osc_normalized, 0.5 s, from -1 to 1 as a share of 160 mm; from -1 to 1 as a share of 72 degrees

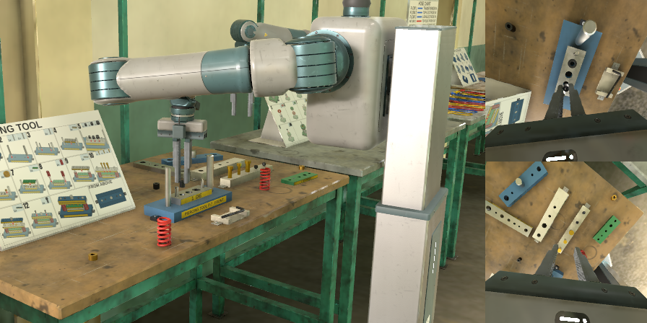R 516 -333 229, 0 0 -100, -96 -28 0, 41. L 510 37 94, 0 0 -100, -96 -29 0, 14. Base. Camera -402 1490 579, 43 -87 -24, -89 -45 3

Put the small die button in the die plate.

[0.000, 0.000, 0.000, 0.000, 0.000, 0.000, 0.36, 0.000, 0.002, -0.130, 0.000, 0.000, 0.000, 1.00, 0.000, 0.000, 0.000]
